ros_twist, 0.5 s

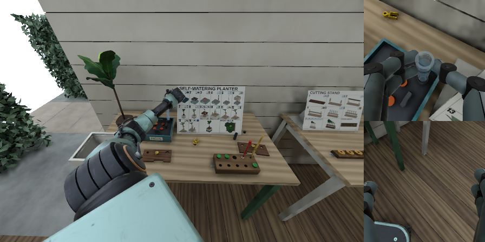R 306 -245 844, 78 7 -63, 17 -98 10, 126, tips 0 -75 146, 12 74 147, -12 74 147. L 489 765 995, 12 71 -69, 99 -17 0, 15, tips 0 17 145, 12 -15 146, -12 -15 146. Base. Head 53 39. Camera 102 70 1498, 46 63 -63, 80 -59 0

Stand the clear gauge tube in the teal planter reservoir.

right_twist: {linear: {x: 0.000, y: 0.000, z: 0.000}, angular: {x: 0.00, y: 0.00, z: 0.00}}
right_gripper: {position: 0.126}
right_thumb: {thumb_x: 0.000, thumb_y: 0.000, thumb_z: 0.000}
right_index: {index_x: 0.000, index_y: 0.000, index_z: 0.000}
right_middle: {middle_x: 0.000, middle_y: 0.000, middle_z: 0.000}
left_twist: {linear: {x: 0.000, y: 0.001, z: -0.014}, angular: {x: 0.00, y: 0.00, z: 0.00}}
left_gripper: {position: 0.015}
left_thumb: {thumb_x: 0.000, thumb_y: 0.035, thumb_z: 0.015}
left_index: {index_x: 0.000, index_y: -0.026, index_z: 0.010}
left_middle: {middle_x: 0.000, middle_y: -0.023, middle_z: 0.009}
cmd_vel: {linear: {x: 0.000, y: 0.000}, angular: {z: 0.000}}
head: {pan: 0.00, tilt: 0.00}
